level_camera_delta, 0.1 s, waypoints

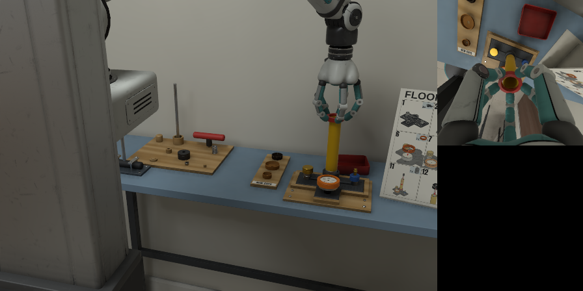R 300 381 1120, 0 100 0, 61 0 -79, 40, tips 0 -27 147, 27 -8 147, 17 23 146, -17 23 147, -27 -9 147. Base. Camera 1356, -1 38 92, 100 2 0

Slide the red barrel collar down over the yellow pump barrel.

R499501500500499500486t500509496i489505495m492489495r508489495l513505494 B500501500
